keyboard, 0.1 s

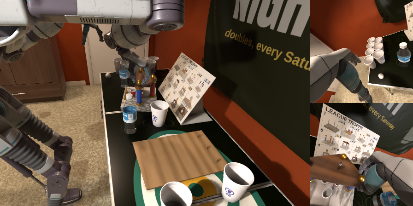R -66 443 966, 2 100 -1, 97 -2 -22, 30, tips 21 32 153, 33 82 154, 8 83 155. L -418 340 1364, 1 100 2, -69 3 -72, 119, tips 21 14 152, 30 -130 154, 6 -130 154. Base. Camera 624, 2 52 86, 100 -5 0

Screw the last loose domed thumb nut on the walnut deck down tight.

R> q12 z5 middle 0 -1 1
